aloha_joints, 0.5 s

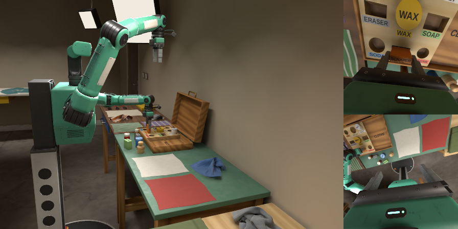R joints 156 9 -125 70 -25 102 -134, 499 -44 605, 0 0 -100, 0 -100 0, 110. L joints 57 63 -56 107 77 -97 44, 541 379 91, 0 0 -100, 8 -100 0, 59. Torso joints 649. Base. Camera 151 -1482 648, 29 93 -24, 96 -29 3
[0.988, 1.091, -0.984, 1.875, 1.342, -1.700, 0.767, 0.54, 2.728, 0.161, -2.177, 1.214, -0.439, 1.785, -2.337, 1.00, 0.649, 0.000, 0.000, 0.000]

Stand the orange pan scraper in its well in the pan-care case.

[0.967, 1.089, -0.992, 1.867, 1.324, -1.675, 0.762, 0.50, 2.728, 0.161, -2.177, 1.214, -0.438, 1.785, -2.336, 1.00, 0.649, 0.000, 0.000, 0.000]
